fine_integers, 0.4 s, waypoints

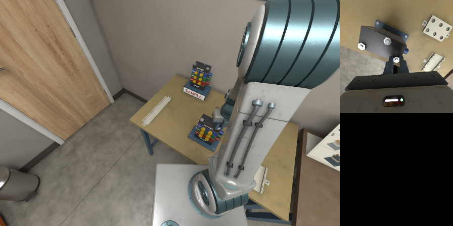R 353 -92 215, 1 0 -100, -6 -100 0, 16. Base. Camera -3 152 809, 59 2 -80, 3 -100 0
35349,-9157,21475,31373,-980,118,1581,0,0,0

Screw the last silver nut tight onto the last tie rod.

35300,-9091,21522,31251,-2835,113,3081,-3,-1,2
